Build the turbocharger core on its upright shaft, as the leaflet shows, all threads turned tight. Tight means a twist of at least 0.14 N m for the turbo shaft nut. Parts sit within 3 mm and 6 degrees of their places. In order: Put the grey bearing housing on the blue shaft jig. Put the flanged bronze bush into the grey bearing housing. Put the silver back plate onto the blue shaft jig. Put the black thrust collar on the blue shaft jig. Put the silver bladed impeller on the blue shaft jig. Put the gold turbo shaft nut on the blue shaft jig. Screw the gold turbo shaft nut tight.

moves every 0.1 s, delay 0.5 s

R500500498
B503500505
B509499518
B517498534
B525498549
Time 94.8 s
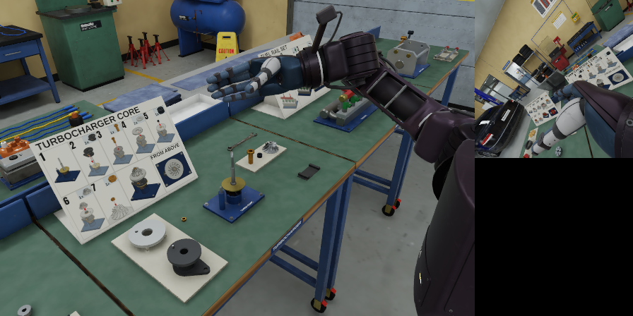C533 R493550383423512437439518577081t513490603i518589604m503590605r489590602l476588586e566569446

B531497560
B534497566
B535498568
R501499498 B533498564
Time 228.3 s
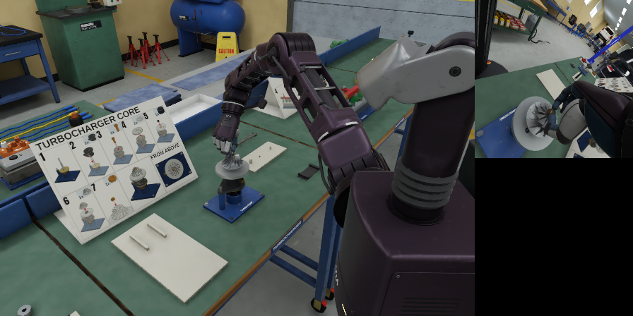C533 R489635469500600500457500410003t514527590i515549591m505537558r492534552l483533547e526555443

R501500499500557500500m500501498e527481489
R501500499501554500500
R502501498500548500500
R503502497499542499500t502512494r500501499l500501500e558527524
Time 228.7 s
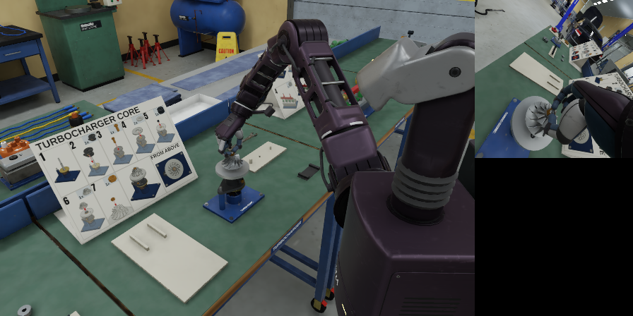C533 R489635469500600500410500456003t514527589i515549591m505537555r492533550l482533545e533545438

R502502496498541499500
R500501497500548500500
R499501496501554500500e485517514
R499501496501556500500e468511510
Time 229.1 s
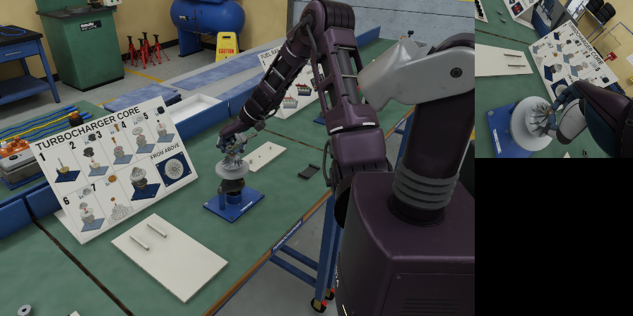C533 R489635470500600501406499535003t514527590i516548592m505538553r491534548l482534543e550542438

R499500497500557500500e456504503
R500500497500557500500e445492490
R499501497501556500500e439486480
R499501497501557500500e441492478
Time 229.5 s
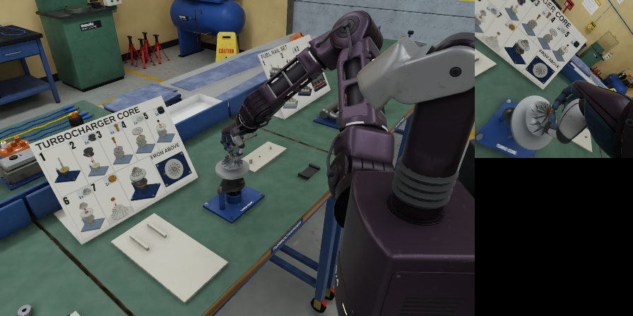C533 R490635469500600499449500586003t515528590i515549592m505538553r492535547l482535543e555552445

R498500498500556500500e450501483
R498500498500556500500e457508487
R498500498500552501500e466512491
R498501499500544501500e471512491
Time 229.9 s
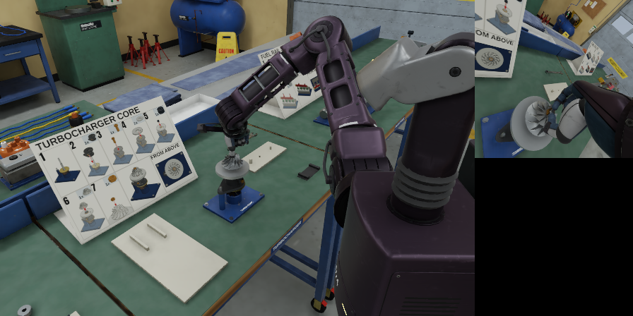C533 R490635469500600500529500596003t515528590i516549592m505538553r492535547l482535543e534549441

R499500499500532500500e475509489
R499500499500516500500t502510495i502488493r500501500
R499500500
hold
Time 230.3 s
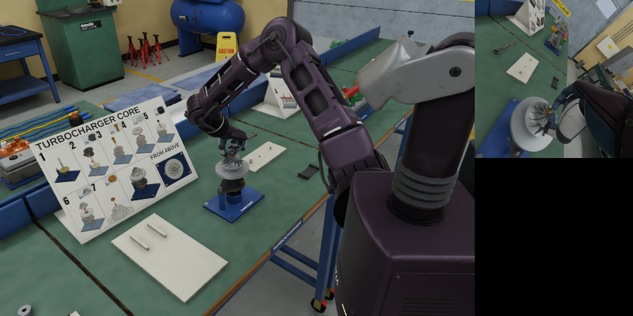C533 R490635468501600500591499542003t515528590i515549592m505538553r492535547l482535543e516551435

hold
Rt501506497i500491495
Rt500501499i499499499
Rt500498500i500502500
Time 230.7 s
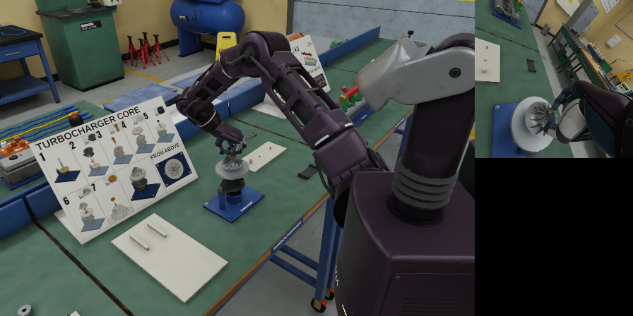C533 R490635468501600500600499504003t515528590i517549592m505538553r492536547l482535543e509553432

Rt500496500i500504500
Rt500494501i500507500m500500501r500499501l500499501
Rt500496501i499507500m500499505r500500503l500500502
Ri497504500m500498506r500499504l500499503
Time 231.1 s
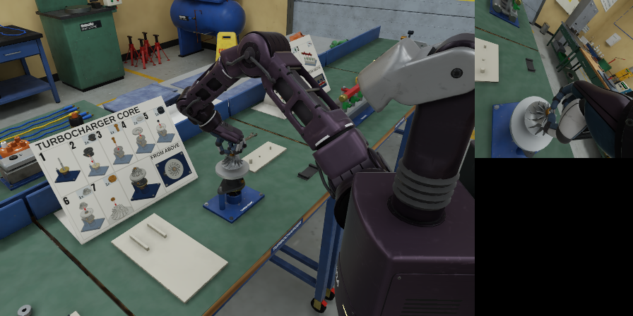C533 R490635467501600500600499504003t515528590i518549592m505538553r492536547l482535543e509553432

Ri498501500m500499506l501498503
R501500499500497500500i498499500m500500505r500498503l501498504
R501500499500490500500r500499503l500499503
R501499499500480500500r500499503l500500503
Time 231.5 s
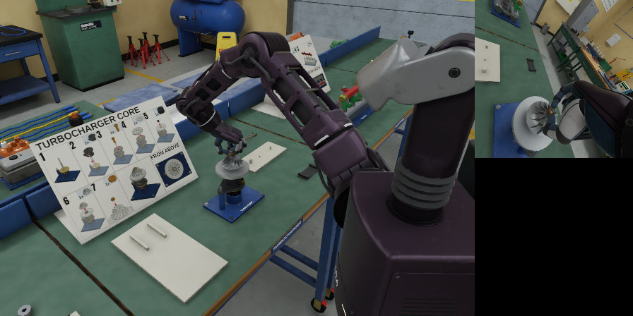C533 R489635468500600500600500505009t515524590i518554592m505538553r492535548l482535543e509553432

R502499499500469500500m500500501
R502499499500458500500r500500502e523486504
R502499500500450500500e537489514
R502499501500445501500e547494521
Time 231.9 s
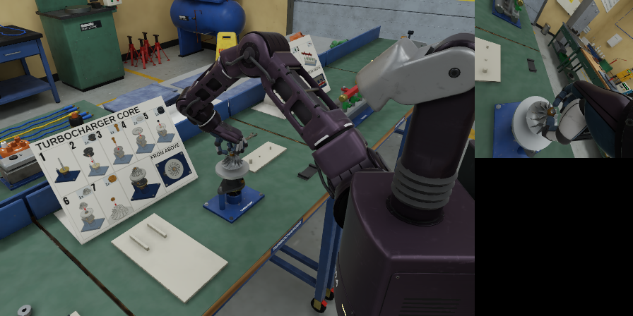C533 R489635468500600500600500508011t515523591i515556592m505536561r492534552l482533548e510553432

R501499500500445501500e550498521
R500500500500445501500e553504520
R500500500501444501500
R500499500501444500500
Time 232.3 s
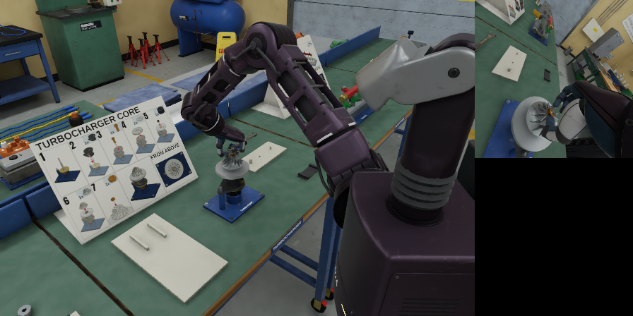C533 R490635468501600499582500557011t515523591i515556592m505536562r492533555l482533550e519547434

R500499500501445500500
R499500500500445500500
R499500500500444500500e515491493
R499499501500446500500
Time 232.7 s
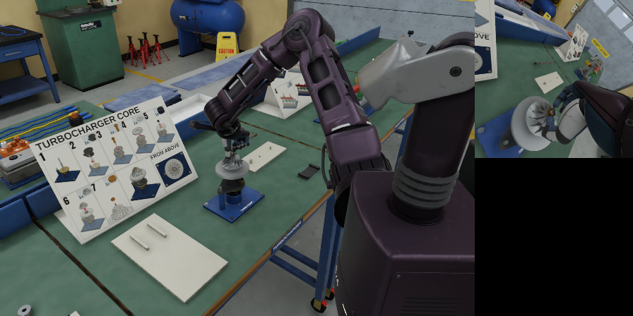C533 R490635469500600499514501599011t515523591i515556592m505536562r492534556l482533550e541547441

R499498501500451500500
R498498501500462501500e475494494
R499499500500480500500
hold
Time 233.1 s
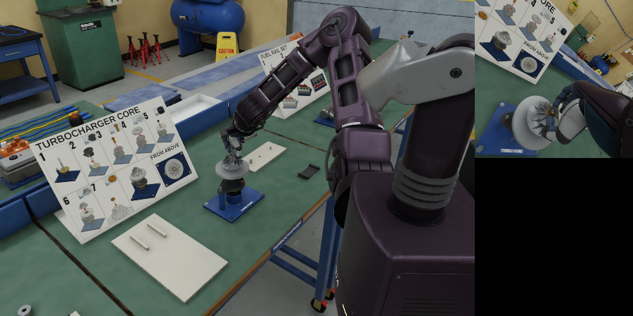C533 R490636469500600499436501577011t515523591i515556592m505536562r492534556l482533550e554545440

hold
hold
hold
hold
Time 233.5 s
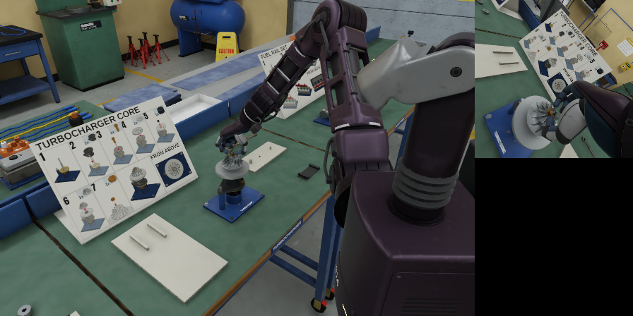C533 R489635469500600500403500523011t515523591i515556592m505536562r492534556l482533550e545541437

hold
R500500499500493500500
R500500499500486501500
R500500499500483501500
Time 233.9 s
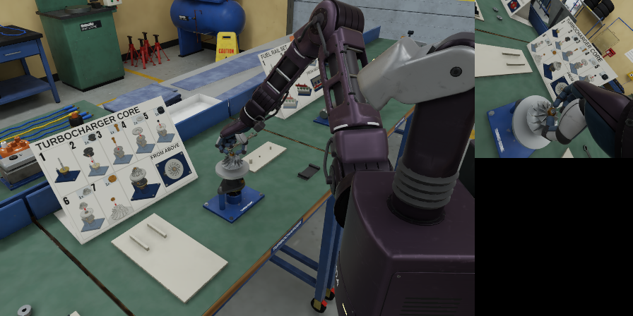C533 R490635469500600500402500522011t515523591i515556592m505536562r492534556l482533550e545541437

R499500499500483500500
R499499499500483500500
R499499499500485500500
R500500499500491500500
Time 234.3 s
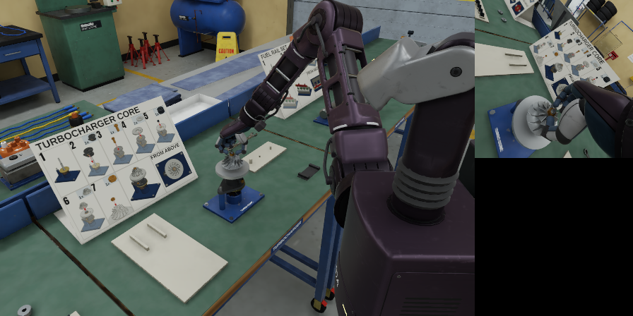C533 R489635469500600500401500512011t515523591i515556592m505536562r492534556l482533550e544542437

hold
hold
hold
Rt500505500i500494500
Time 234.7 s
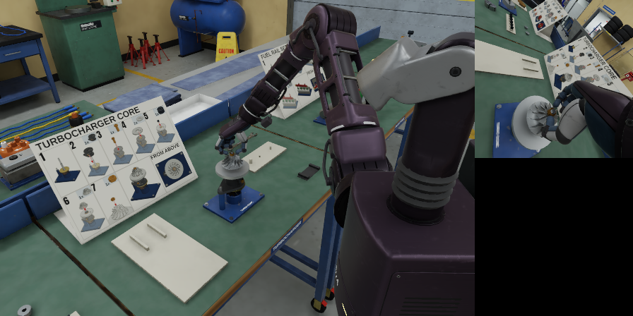C533 R489635469500600500401500488011t515523591i515556592m505536562r492534556l482533550e542544439

hold
hold
Ri501494500
Ri500499499
Rt499497500i500498499
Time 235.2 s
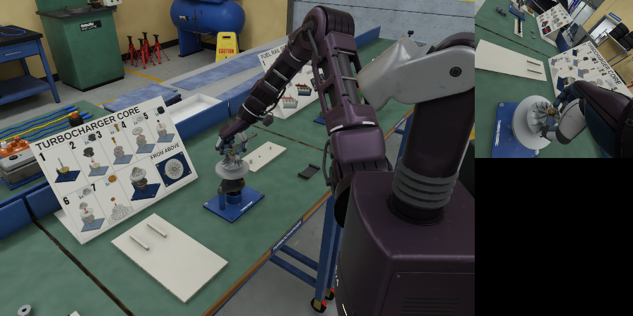C533 R489635469500600500401500485010t515524591i515555592m505536562r492534556l482533550e542545439

Rt500502498i501495497m500500499r500500499l500500499
Rt501507496i502490495m500500497r500500497l500500498
Rt501510495i502488493
Rm500500497l501500498
R501499499500503500500t501510495i503487493m500500497r500500498l501501498
R501499499500510500500r500500498
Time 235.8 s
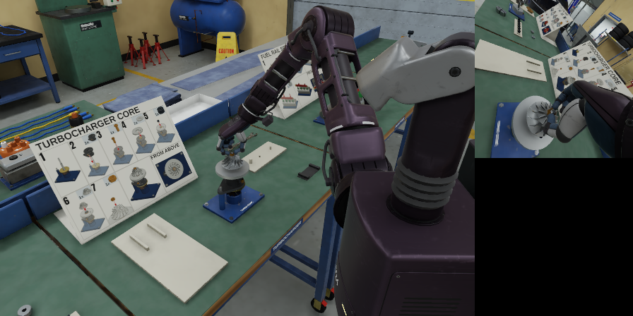C533 R489635469500600500401500485005t514526591i515550592m505536562r492534555l482533550e542545439

R500499499501524500500m500500497r500500498l500500498
R500500499501542501500r500500498l500500498
R501500499500553501500
R502500498499555500500t501512495m500500498r500500498l500500498e535513511
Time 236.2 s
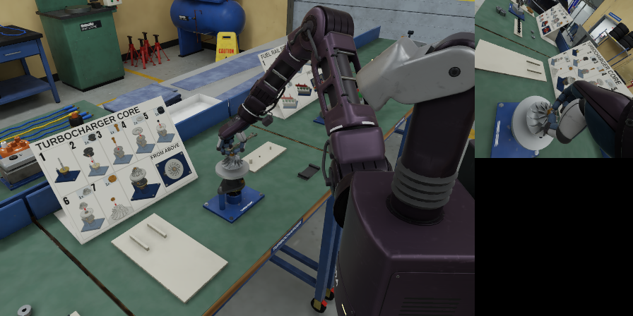C533 R489635469500600500401500486003t515528590i515549592m505537558r492534552l482533547e542544439

R502500497499556500500
R501500497499556500500e497516513
R500500497500557500500m500501499r500501499l500501499
R500501497500556500500e464507505
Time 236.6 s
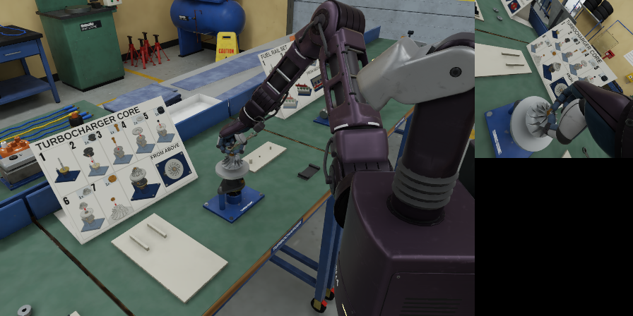C533 R489635470499600501408499540003t515527590i515548592m505537555r492534550l482534545e550543438

R499501497500548500500
R499501497500532500500
R499501497500518500500t503510495i503487491r499501499
hold
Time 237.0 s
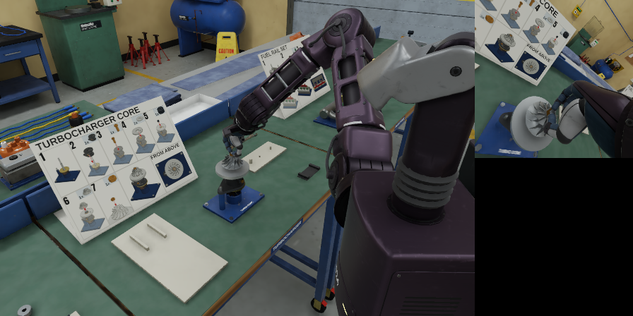C533 R490635469500600500468500595003t514528590i515549593m505537554r492534548l482534544e551548443

hold
R499501498500500501500
hold
hold
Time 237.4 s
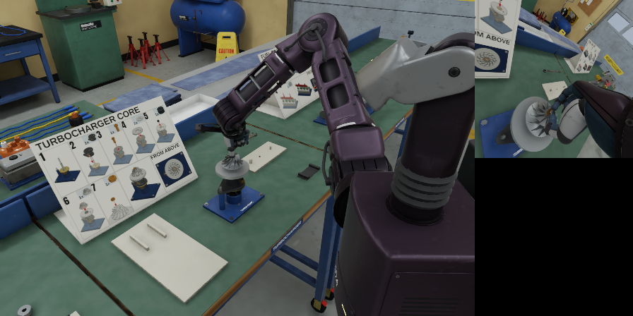C533 R490635469500600500519500598003t513528590i515549593m505537553r492535548l482535543e540550443

Rt501505498i501493496
Rt500500501i500499500
Rt500498500i500502500
Rt500495501i500504500
Rt500493501i499507499m500499502r500500501l500500501
Rt501497500i499506499m500500505l500499503
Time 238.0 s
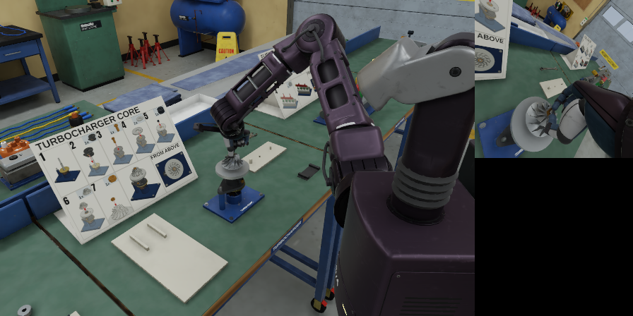C533 R490635469500600500520500598003t513528590i515549593m505537553r491535547l482535543e540550444

R500499499i499503499m500499506r500499505
Rm500499506r500499504l501499504
R500499499500496500500i500499500m500500504l500500503
R499499499500488500500m500500503r500500502
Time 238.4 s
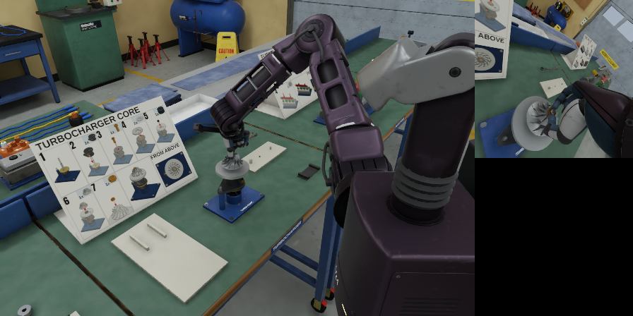C533 R490635468500600500520500598009t513524591i515553593m505537553r491535547l482535543e539550444

R500499499500483500500r500500502
R500499499500481500500l500500501
R500500500500473500500r500500502
R500500500500458500500
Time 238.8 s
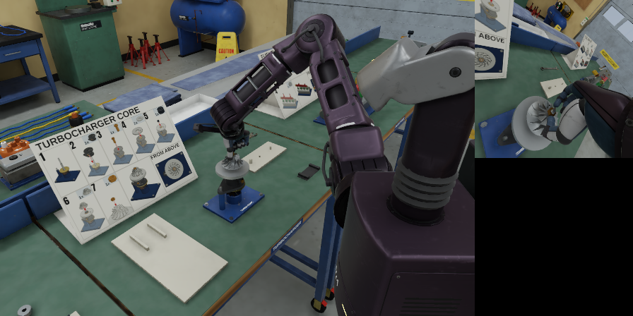C533 R490635468500600500518500598010t514523590i514556592m505536560r491534552l482534547e540550444

R500499500500448500500l501500501e531494495
R500499500500445500500r500500501
R500500499500446500500
R498499500501450501500l500499500
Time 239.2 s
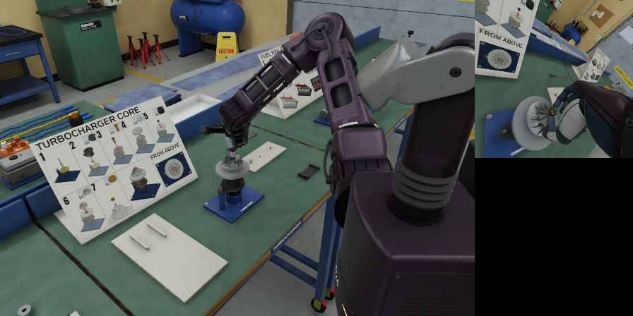C533 R490635469500600500487500599010t514524590i514556592m505536562r491534554l481534549e547550444

R496498501501452501500l500499500e455483484
R496499499500449501500e458498496
R499501498499449499500e470511507
R501501500499461499500
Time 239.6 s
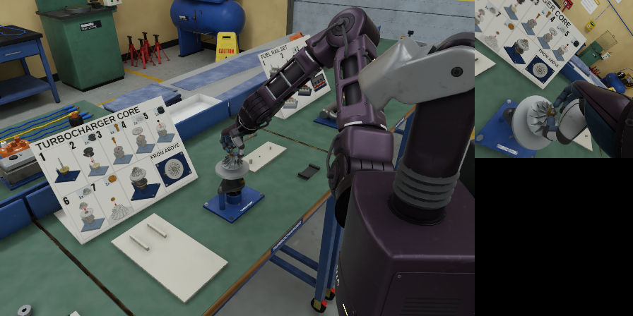C533 R490636469501600500420501560010t514524590i514556592m505536562r491534555l482534550e555546440

R502500499499476499500
R501499498500489500500
hold
hold
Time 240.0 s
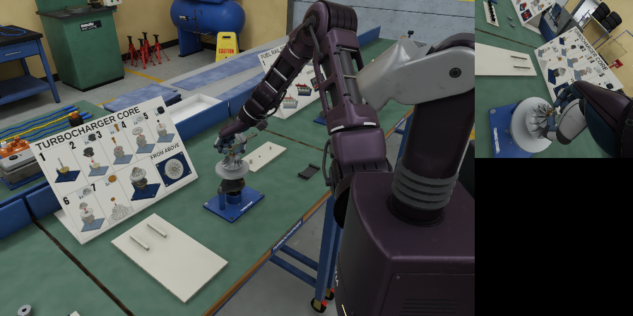C533 R489635469499600501400499490010t514524590i514556592m505536562r491534555l482533550e539543438

hold
hold
hold
Rt501504500i501495500
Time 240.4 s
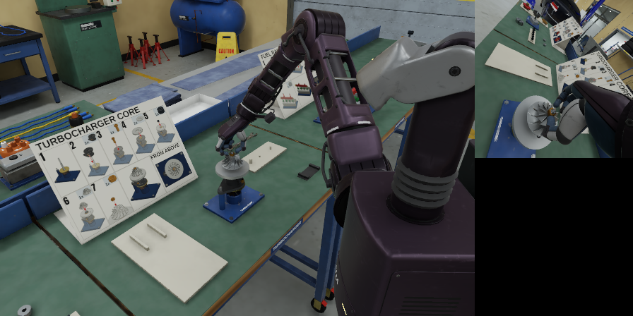C533 R489635469500600500405500468010t514524590i514556592m505536562r491534555l482533550e537545439

hold
Rt500504500i500495500
Ri501495500
Ri501495500
Rt500497500i500499499
R500500499t500502498i500495497m500500499r500500499
